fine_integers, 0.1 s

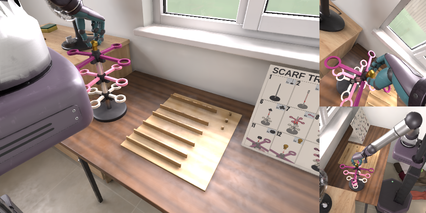R 377 349 323, 0 1 -100, 97 23 0, 20, tips 15 26 124, 24 60 125, 6 62 125, -10 43 56, -22 42 51. Base. Camera 50 -326 563, 55 57 -61, 70 -71 -3
37747,34872,32346,-19471,-24559,-53,2027,1477,2598,12391,2423,6048,12518,634,6202,12532,-1011,4299,5583,-2179,4155,5085,0,0,0

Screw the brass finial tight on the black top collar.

37703,34801,32390,-25285,-18602,57,573,1516,3815,12097,2284,5430,12326,601,5569,12296,-1063,4255,5617,-2109,4076,5176,-10,-7,-1
